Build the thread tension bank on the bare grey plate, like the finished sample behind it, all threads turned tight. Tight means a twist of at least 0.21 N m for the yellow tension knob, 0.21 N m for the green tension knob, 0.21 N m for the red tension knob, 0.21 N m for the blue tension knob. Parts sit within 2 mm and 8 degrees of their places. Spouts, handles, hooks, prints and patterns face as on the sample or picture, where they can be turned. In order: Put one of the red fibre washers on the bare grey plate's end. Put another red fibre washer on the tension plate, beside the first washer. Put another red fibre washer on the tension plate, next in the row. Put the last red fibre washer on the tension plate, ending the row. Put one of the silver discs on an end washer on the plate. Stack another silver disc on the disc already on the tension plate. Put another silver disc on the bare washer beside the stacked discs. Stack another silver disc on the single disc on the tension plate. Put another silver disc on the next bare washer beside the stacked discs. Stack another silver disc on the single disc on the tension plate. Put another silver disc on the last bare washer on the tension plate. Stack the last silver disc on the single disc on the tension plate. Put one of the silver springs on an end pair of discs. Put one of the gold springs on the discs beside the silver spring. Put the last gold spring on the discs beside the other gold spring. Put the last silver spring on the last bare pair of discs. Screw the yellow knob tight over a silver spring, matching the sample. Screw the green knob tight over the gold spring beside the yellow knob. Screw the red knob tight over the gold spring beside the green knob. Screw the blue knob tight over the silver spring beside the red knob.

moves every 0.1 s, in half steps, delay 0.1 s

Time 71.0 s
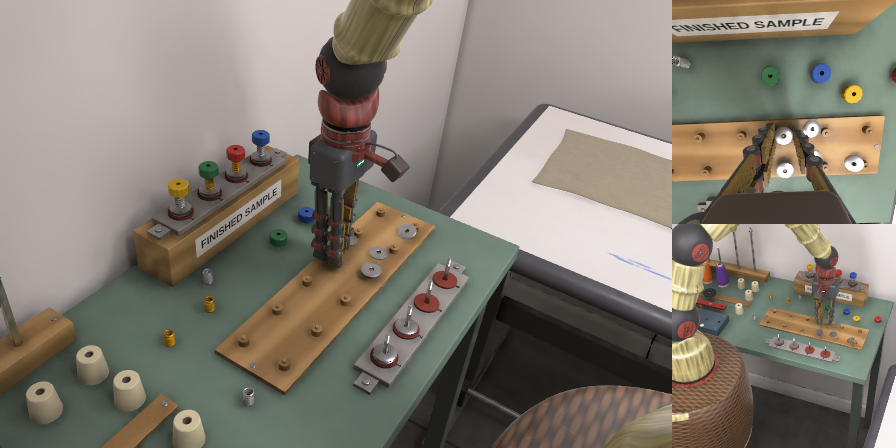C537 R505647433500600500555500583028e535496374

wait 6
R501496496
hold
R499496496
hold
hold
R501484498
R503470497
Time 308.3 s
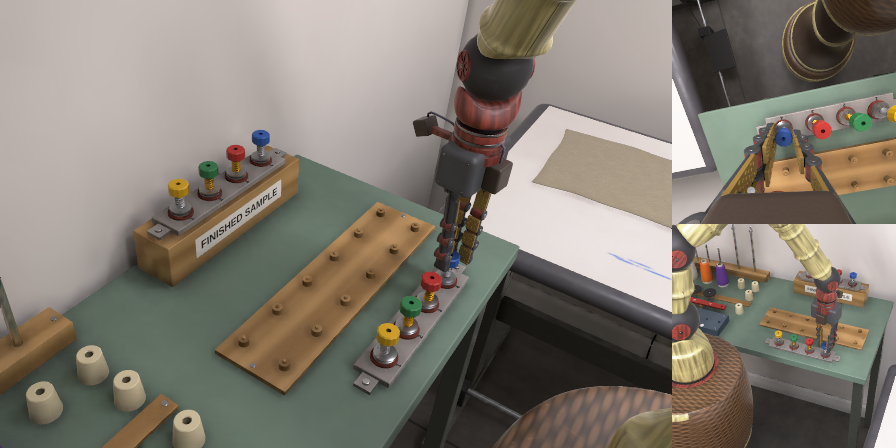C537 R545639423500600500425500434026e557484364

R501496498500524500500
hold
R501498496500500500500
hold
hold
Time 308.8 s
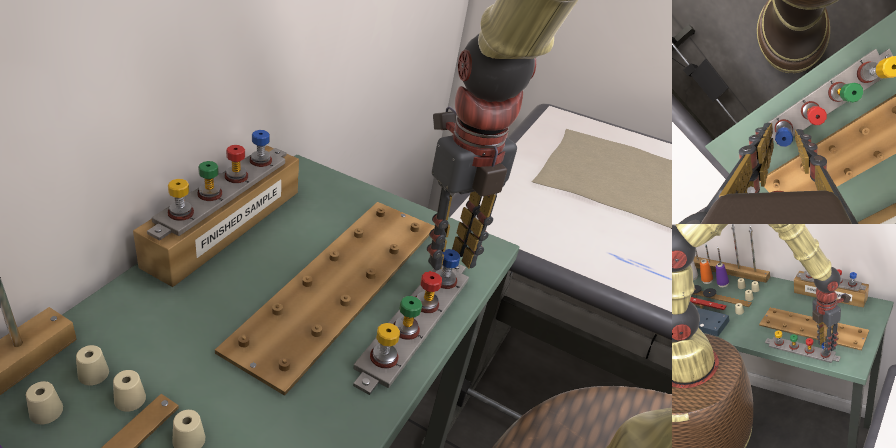C537 R545639423500600500409500459035e557484364

hold
hold
R501496498500456500500
R501496498500414500500
R501496498500398500500
R501496496500396500500
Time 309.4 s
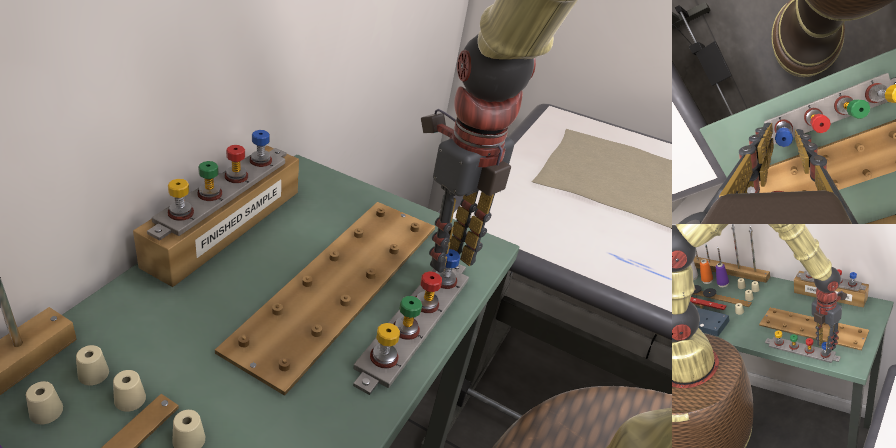C537 R545639423500600500426500433035e557484364

R501496496500396500500
R501496496500398500500
R501496498500398500500
R501498498500396500500
R501498498500396500500
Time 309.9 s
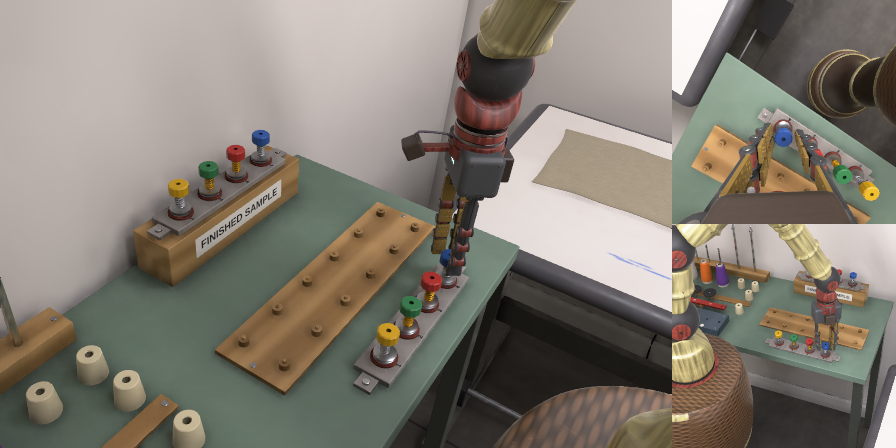C537 R545639423500600500524500403035e557484364

R501496498500396500500
R501496498500398500500
R501496496500398500500
R501496496500396500500
R501496498500396500500
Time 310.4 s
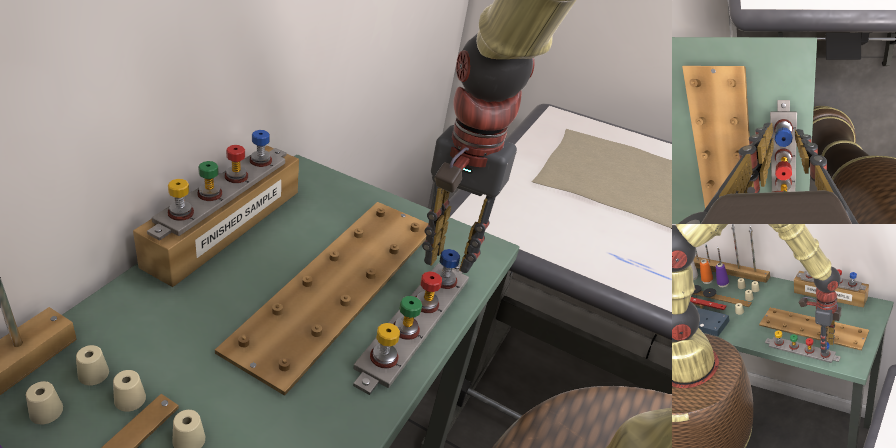C537 R545639423500600500594500466035e557484364

R500498500500398500500
R501498498500398500500
R501496498500396500500
R501496498500396500500
R501496498500396500500
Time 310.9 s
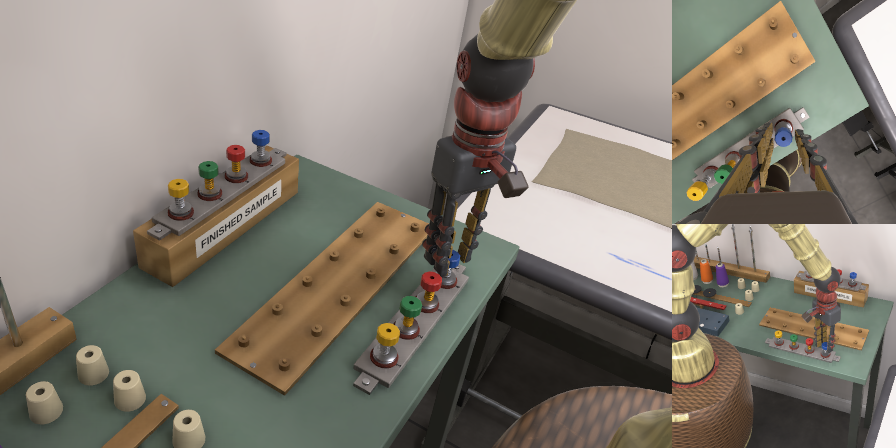C537 R545639423500600500586500552035e557484364

R501496498500396500484
R501496498500398500500
R499498497500404500500
R499498497500438500500
hold
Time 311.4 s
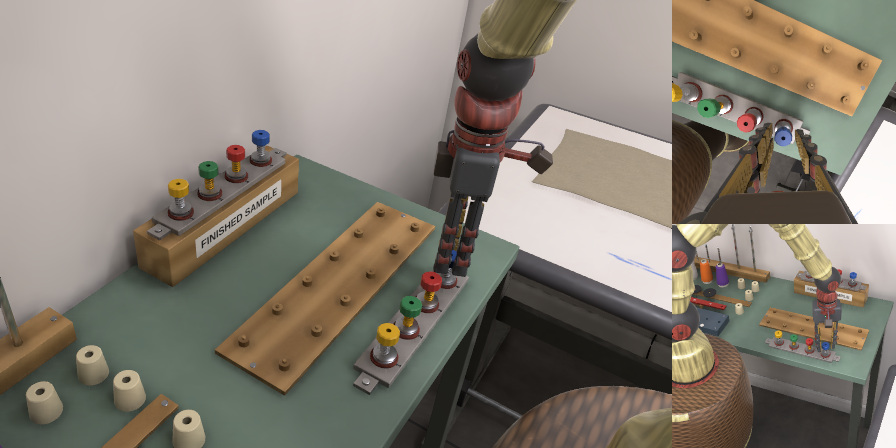C537 R545639424500600500507500600035e557484365

R501496496500508500500
R501496498502528501500
R501496498502552501500
R501496498500572500500
R503496499500588500490
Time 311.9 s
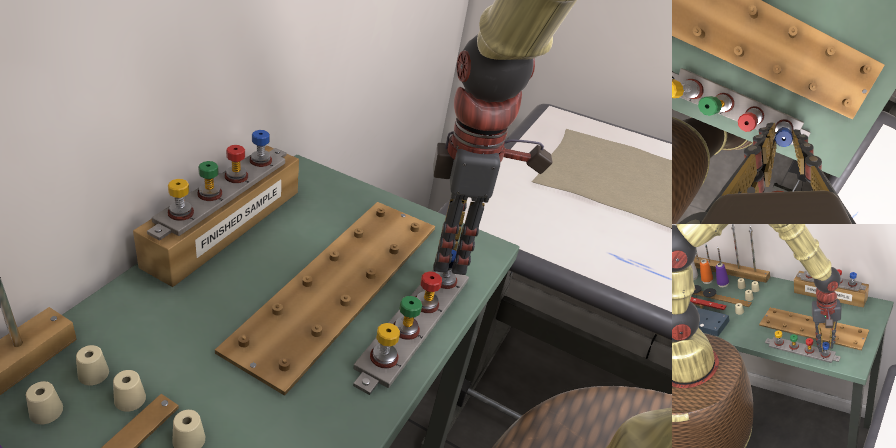C537 R545639423500600500518500598026e557484364

R503496499500598500500
R503496499500604500500
R503496499500606500500
R503496497500606500500
R503496497500604500500
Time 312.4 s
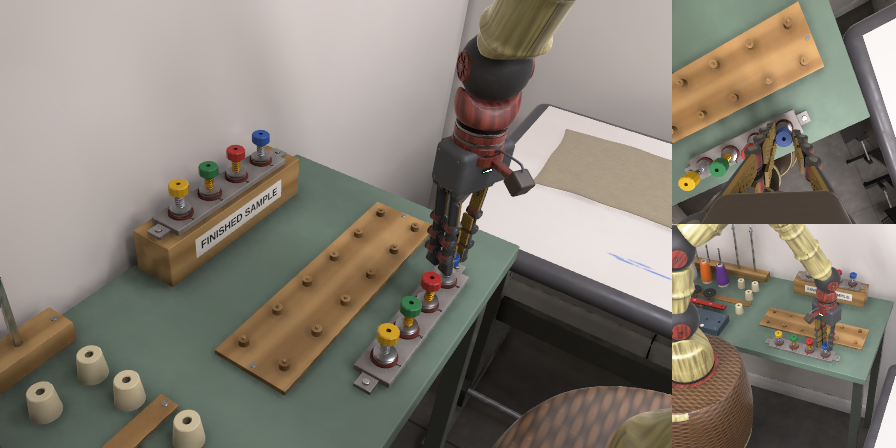C537 R545639423500600500589500545026e557484365

R501496496500604500500
R501496496500606500500
R501496496500606500500
R501496496500604500500
R501496496500604500500
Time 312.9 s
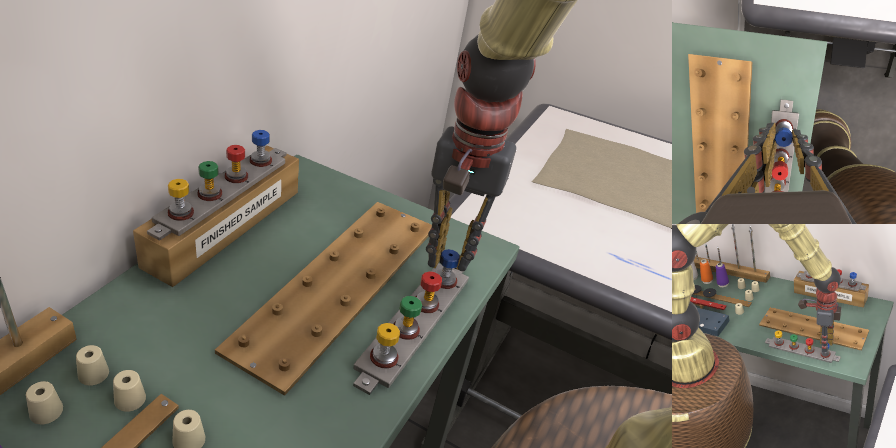C537 R545639423500600500586500450026e557484364

R504496499502606501500
R503496497500596500500
R501496496501584498500
R501496498501572498500
R501496498500560500500
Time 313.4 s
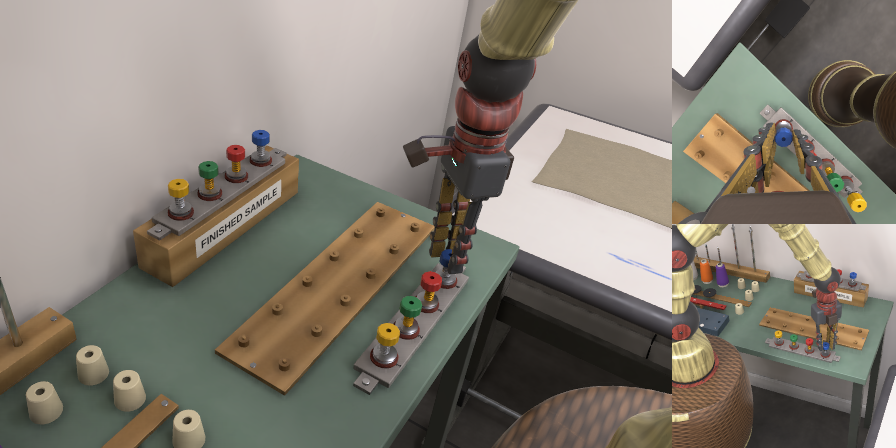C537 R545639423500600500515500401027e557484364

R501496496500548500500
R501496496500538500500
R501496496500530500500
R501496498500522500500
R501496498500516500500
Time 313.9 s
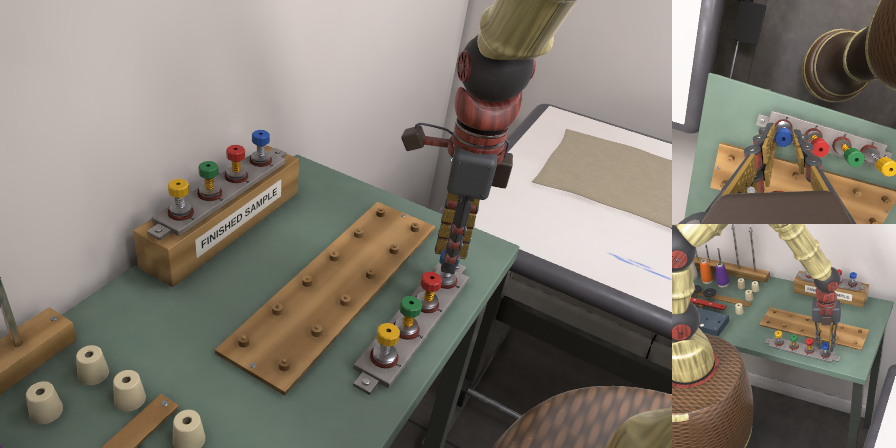C537 R545639423500600500474500404026e557484364

R503496497500512500500
hold
R503496497501504498500
hold
hold
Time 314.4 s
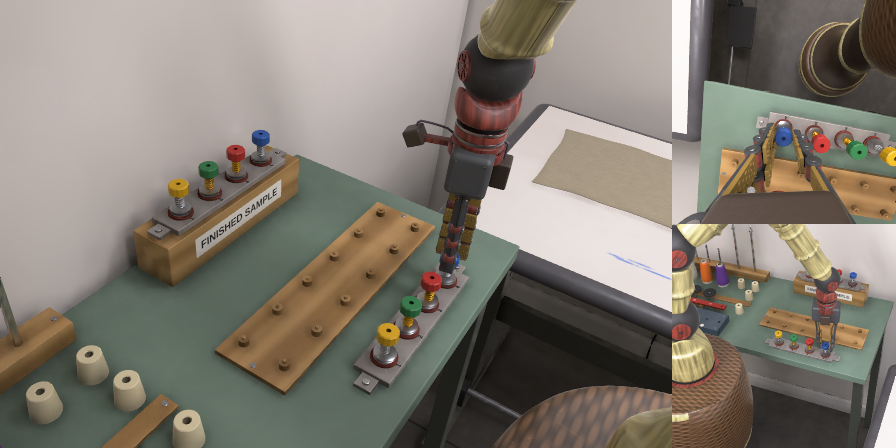C537 R545639423500600500466500406026e557484364

R503496497500502500511
hold
hold
hold
hold
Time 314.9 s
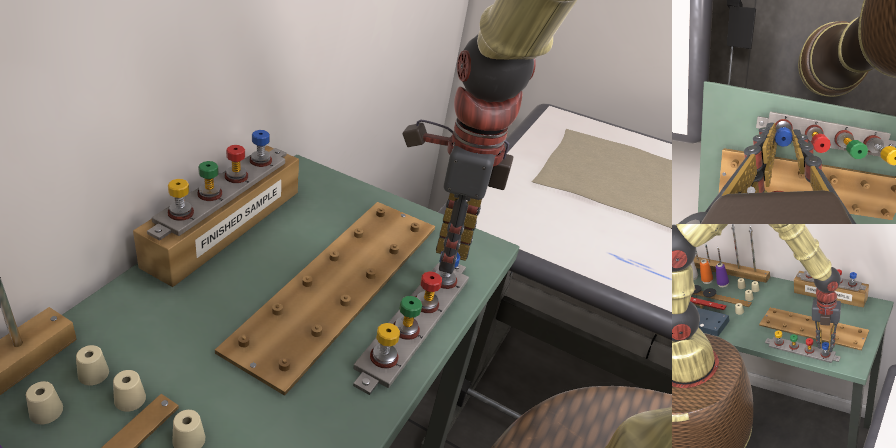C537 R545639423500600500465500406026e557484364

hold
hold
hold
hold
R499496497500500500483
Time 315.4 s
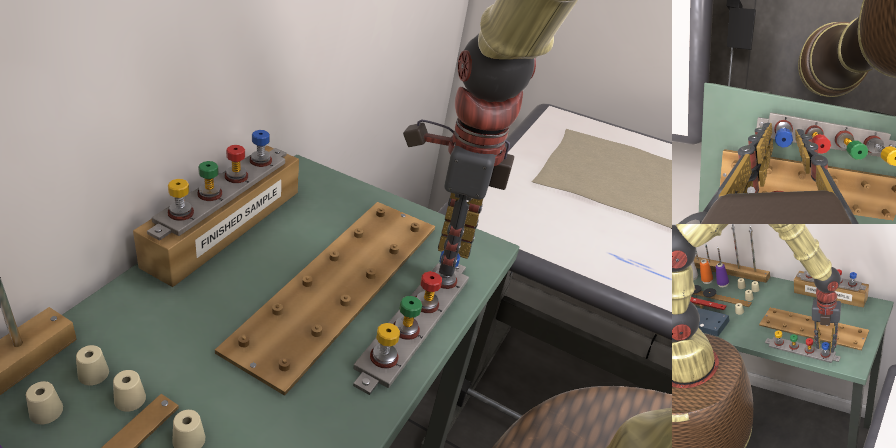C537 R545639423500600500464500407037e557484364

hold
R501498498
hold
hold
hold
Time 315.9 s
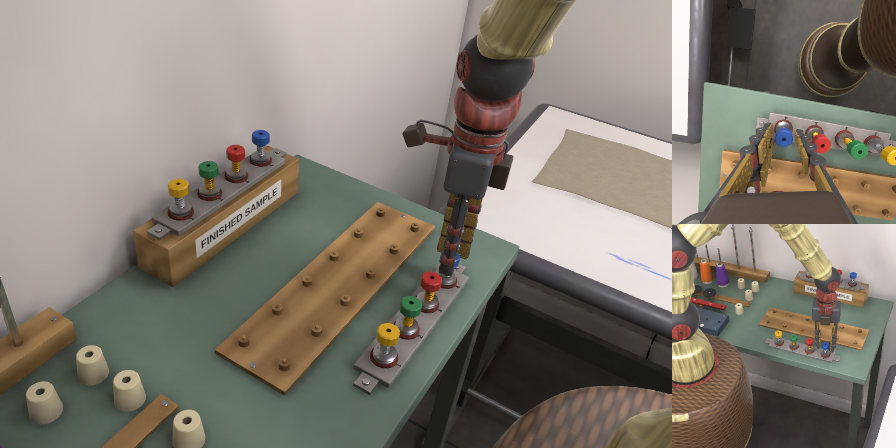C537 R545639423500600500464500407028e557484365

hold
hold
R501496498502504501500
R501496498502532501500
R501496498500560500490
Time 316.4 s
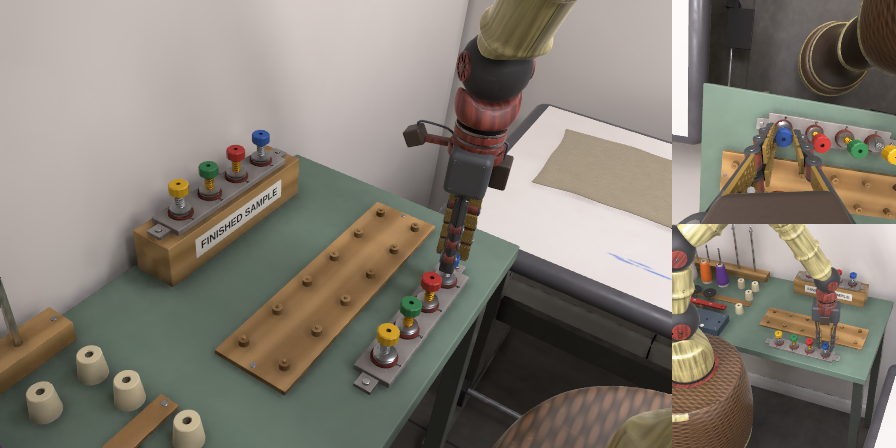C537 R545639423500600500461500408026e557484364

R501496496500568500500
R501496496500560500500
R501496496501548498500
R501496498501536498500
R501496498500528500500
